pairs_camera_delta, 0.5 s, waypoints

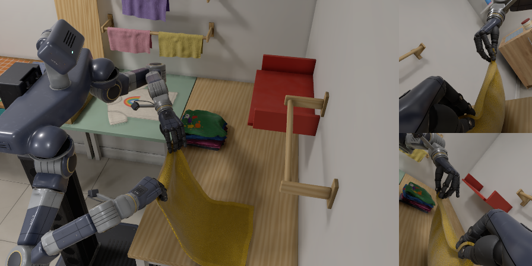R -140 197 1184, 31 38 87, 50 -84 19, 0, tips 12 43 125, 22 51 126, 1 51 128, -13 47 122, -28 49 110. L -102 58 1349, 16 96 23, -31 -17 93, 0, tips 14 -38 125, 22 -51 126, 3 -47 126, -12 -47 122, -28 -88 110. Base. Camera 1982, 0 -77 -64

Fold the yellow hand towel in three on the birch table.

R: position x=+8 y=-65 z=-52 rotation rx=+0.8 ry=+2.1 rz=+0.9 thumb thumb_x=+7 thumb_y=+38 thumb_z=-19 index index_x=-3 index_y=-22 index_z=-11 middle middle_x=+4 middle_y=-14 middle_z=-8 ring ring_x=+0 ring_y=+1 ring_z=+0 little little_x=+0 little_y=+0 little_z=+0 | L: position x=+9 y=-65 z=-52 rotation rx=+0.6 ry=-1.6 rz=-1.2 thumb thumb_x=+5 thumb_y=-35 thumb_z=-18 index index_x=-3 index_y=+20 index_z=-9 middle middle_x=+2 middle_y=+10 middle_z=-6 ring ring_x=+0 ring_y=-1 ring_z=+0 little little_x=+0 little_y=-1 little_z=+0 | base forward=+0 left=+0 turn_left=+0.0
